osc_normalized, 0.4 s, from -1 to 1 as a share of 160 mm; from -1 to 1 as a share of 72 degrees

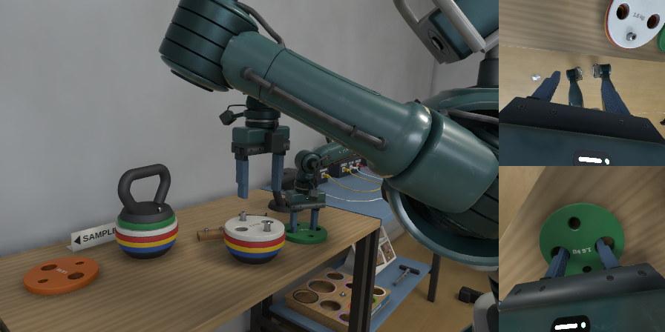R 412 -329 15, 0 0 -100, 70 71 0, 53. L 388 32 229, 0 -1 -100, -37 -93 1, 78. Base. Camera 93 659 412, 45 -87 -20, -89 -46 3

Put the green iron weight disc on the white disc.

[0.007, 0.016, 0.221, -0.004, -0.001, 0.014, 0.23, 0.004, -0.002, -0.003, 0.000, 0.000, 0.000, -0.41, 0.000, 0.000, 0.000]
